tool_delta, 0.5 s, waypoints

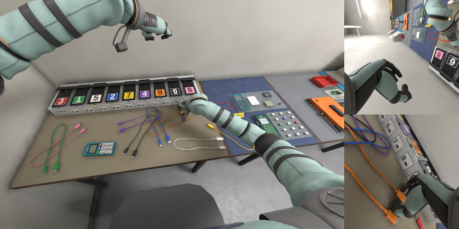R 73 567 415, 9 99 5, -52 0 85, 12, tips 14 22 91, 15 57 92, 5 36 62. L -46 199 466, -4 72 70, -99 7 -13, 13, tips 14 -22 90, 14 -57 91, 5 -36 63. Base. Head -9 46. Camera 1329, 2 82 58, 100 -2 0

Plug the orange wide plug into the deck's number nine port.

R501500506500500500501t500499500i500501500m500500500 L500500500500500500499t500500500i500500499m500501500 B500500500
